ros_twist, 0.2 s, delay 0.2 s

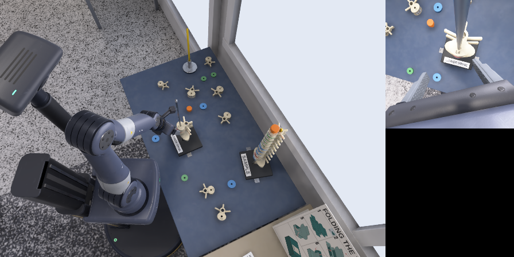R 213 315 225, 21 32 -92, 83 -56 0, 94. Base. Camera 371 -187 1287, -4 42 -91, 100 3 -3

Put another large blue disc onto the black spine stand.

twist: {linear: {x: -0.070, y: 0.026, z: -0.060}, angular: {x: 0.06, y: -0.06, z: -0.85}}
gripper: {position: 0.060}
cmd_vel: {linear: {x: 0.000, y: 0.000}, angular: {z: 0.00}}
